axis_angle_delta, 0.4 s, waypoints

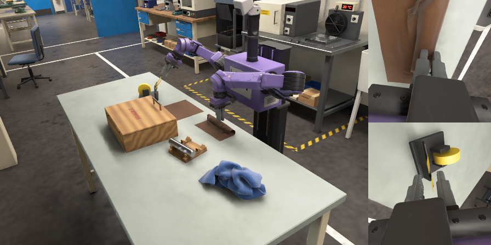R 446 -336 1039, 57 -25 -78, 72 -31 62, 25. L 380 165 925, 1 0 -100, -100 -3 -1, 8. Base. Camera 1118 1264 1644, -38 -79 -48, -88 47 -8

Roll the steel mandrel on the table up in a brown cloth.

right position: 0.1 0.0 0.0; rotation: -0.15 0.99 -0.03 0.1
left position: 0.5 0.1 -0.5; rotation: 0.11 0.99 -0.06 0.3; gripper: 0.9
base: 0.0 0.0 0.0
